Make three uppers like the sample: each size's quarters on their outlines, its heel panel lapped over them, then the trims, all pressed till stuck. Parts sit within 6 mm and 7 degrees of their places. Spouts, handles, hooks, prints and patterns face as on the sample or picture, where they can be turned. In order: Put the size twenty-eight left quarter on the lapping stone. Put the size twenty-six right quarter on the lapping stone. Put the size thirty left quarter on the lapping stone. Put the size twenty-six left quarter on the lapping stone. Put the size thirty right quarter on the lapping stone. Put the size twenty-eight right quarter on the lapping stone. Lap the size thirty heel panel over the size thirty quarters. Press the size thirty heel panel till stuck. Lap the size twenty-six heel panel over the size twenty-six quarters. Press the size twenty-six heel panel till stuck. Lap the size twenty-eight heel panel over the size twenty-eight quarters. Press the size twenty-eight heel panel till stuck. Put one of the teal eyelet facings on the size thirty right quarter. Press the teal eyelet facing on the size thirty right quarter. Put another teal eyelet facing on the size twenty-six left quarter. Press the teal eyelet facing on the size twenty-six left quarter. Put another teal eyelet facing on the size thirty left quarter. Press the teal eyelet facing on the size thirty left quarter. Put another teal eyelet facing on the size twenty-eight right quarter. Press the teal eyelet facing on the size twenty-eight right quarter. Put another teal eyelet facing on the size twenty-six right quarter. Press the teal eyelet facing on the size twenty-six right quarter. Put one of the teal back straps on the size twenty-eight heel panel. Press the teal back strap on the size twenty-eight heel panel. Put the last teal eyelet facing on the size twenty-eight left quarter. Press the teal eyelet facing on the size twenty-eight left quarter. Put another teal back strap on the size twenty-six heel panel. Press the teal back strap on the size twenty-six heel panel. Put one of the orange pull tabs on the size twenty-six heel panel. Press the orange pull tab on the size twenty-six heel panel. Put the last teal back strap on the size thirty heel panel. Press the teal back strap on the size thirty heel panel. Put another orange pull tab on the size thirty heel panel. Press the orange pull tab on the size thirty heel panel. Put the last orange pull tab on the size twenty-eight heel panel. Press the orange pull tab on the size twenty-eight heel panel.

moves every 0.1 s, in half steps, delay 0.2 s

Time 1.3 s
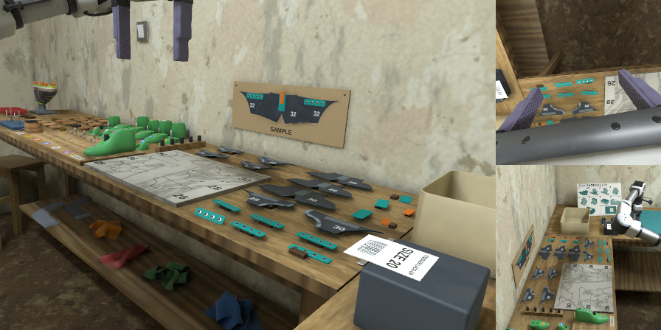C514 R467494386500600500417500556110e423456463

hold
B503502500
B510508501
B520517502
B529525503
B537531503
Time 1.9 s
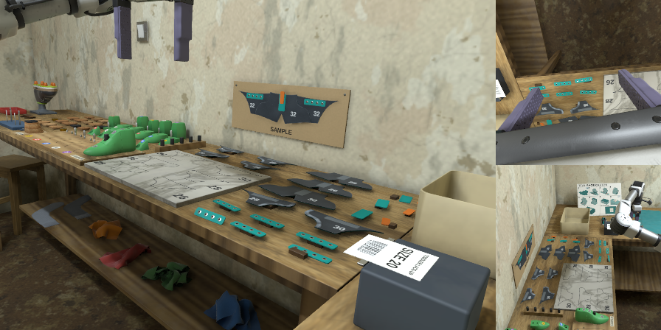C514 R466494391500600500417500555110e422456469

B542535503
B545537504
B546538504
B544537504
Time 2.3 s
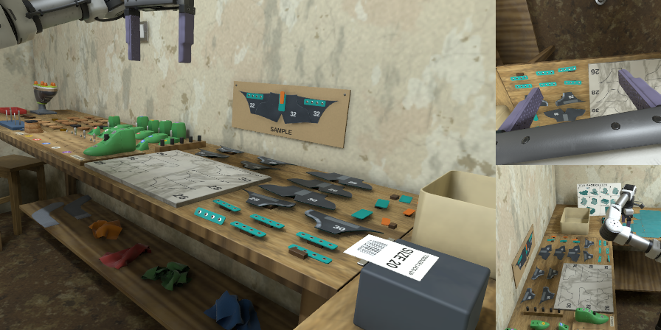C514 R463494416500600500416500554110e418456492

B540534503
B534528503
B526522502
B517514502
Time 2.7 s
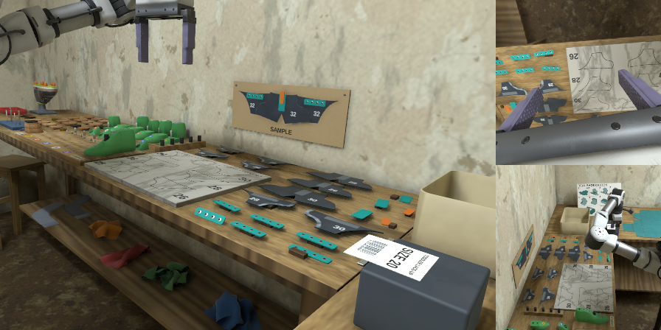C514 R459494440500600500416500554110e414456516

B507506501
hold
hold
R514516498500488500500 B501500500
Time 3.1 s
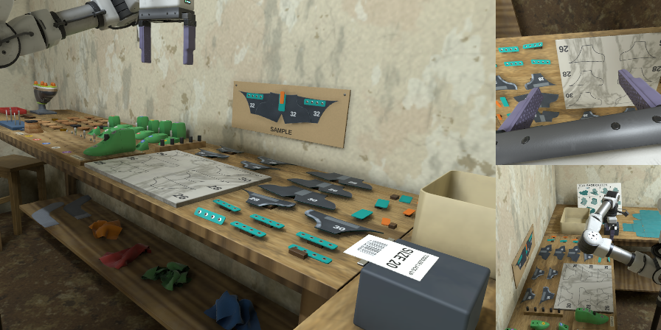C514 R459494447500600499415500553110e413456523

R531534500500476500500
R547552497500464500500
R558564492500454500466
R566570492500448500500
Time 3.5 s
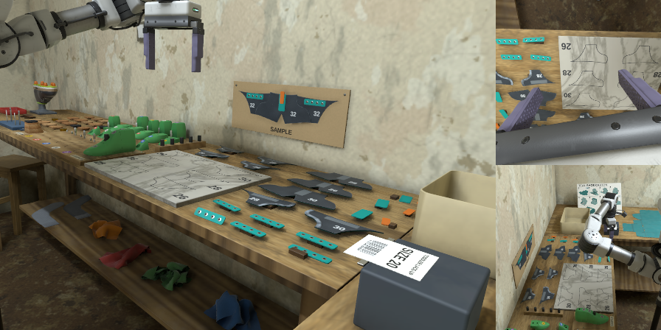C514 R465500446500600500408500539110e416457521

R569572494500446500500
R569574494499444498500
R569574494501444498500
R567574494501446498500
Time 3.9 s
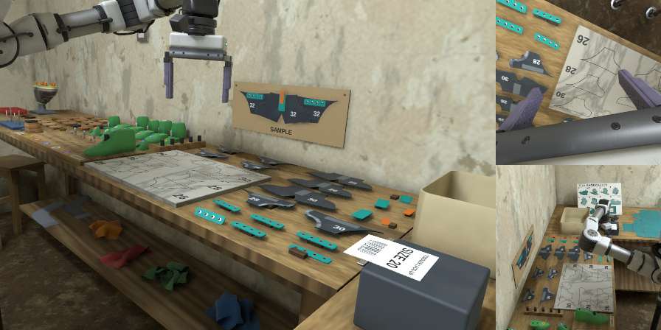C514 R479516444499600500400499500096e423462515

R569574494499446498500
R569574494499446498500
R569574494501446498500
R569574494501446498500
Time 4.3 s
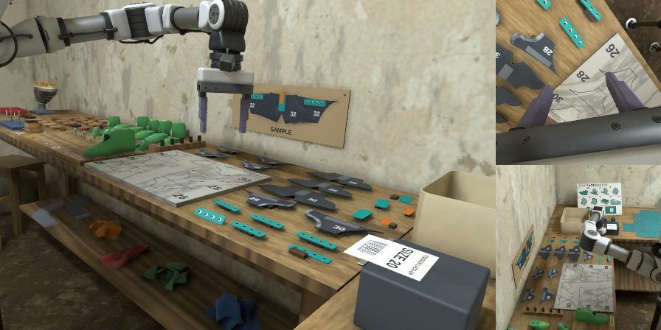C514 R492530443499600500407499464076e429467510

R568574492499446498500
R564572493499448498500
R557568495499456498500
R536556496499472498500
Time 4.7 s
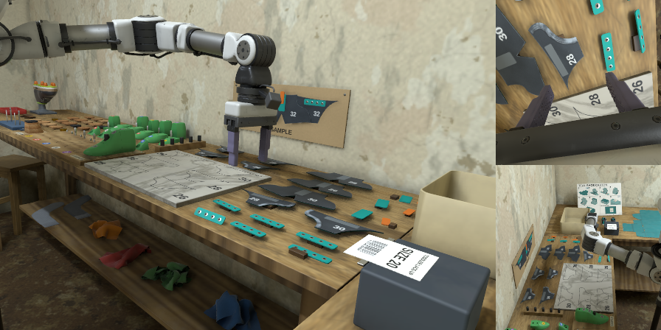C514 R507546442499600500428500431076e436476500

R516544498500486500500
R504524501
R502508499
hold
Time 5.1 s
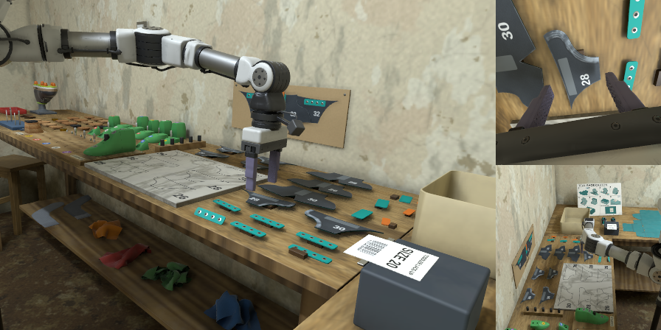C514 R513557441499600500442500418076e440484492

hold
R499512496
R496526495
R496532495
R497530497499500498500
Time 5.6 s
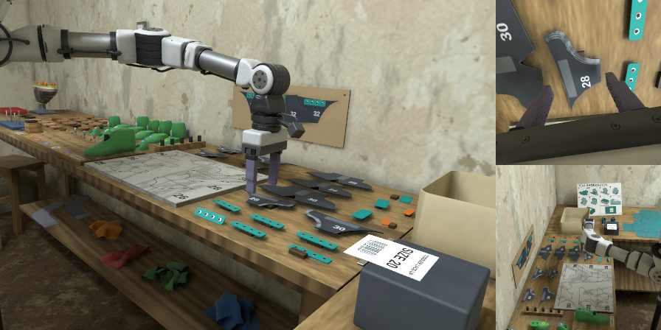C514 R513559441500600500442500418076e441485492

R499522498
R500514500
hold
hold
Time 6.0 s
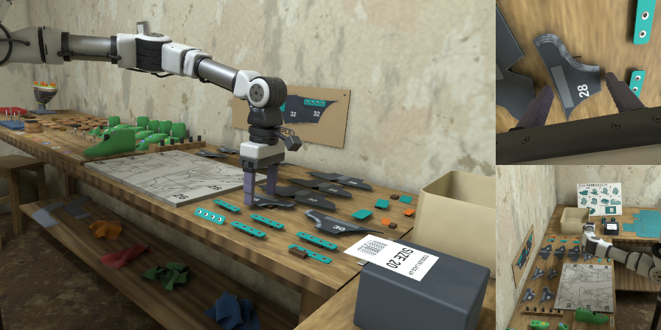C514 R513564440500600500442500418076e441488492

R501500502500500500479
hold
hold
hold
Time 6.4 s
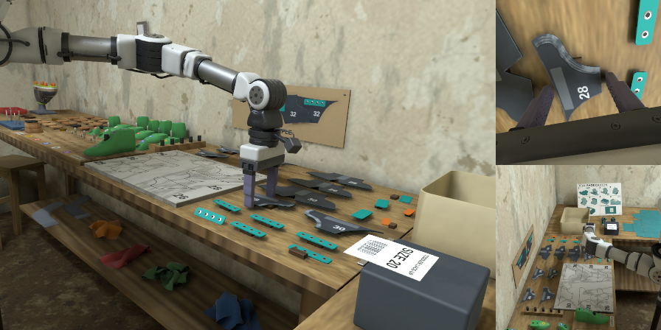C514 R513565440500600500442500418075e441488492

hold
hold
R498478501
R493454504
R473440522500502500500
